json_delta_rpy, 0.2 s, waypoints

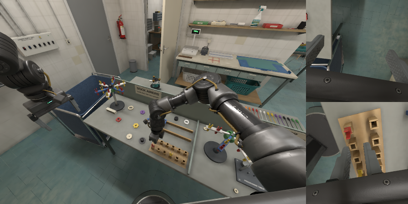R 448 -61 981, -1 -1 -100, 85 -52 0, 24. L 450 354 1269, 0 0 -100, -81 59 0, 110. Base. Camera 133 -7 1628, 72 -7 -69, -10 -99 0

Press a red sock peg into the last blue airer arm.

{"right": {"position": {"x": -4.6, "y": 20.8, "z": -21.1}, "rotation": {"roll": 0.3, "pitch": -0.2, "yaw": 0.0}}, "left": {"position": {"x": -0.3, "y": -0.5, "z": 0.0}}}
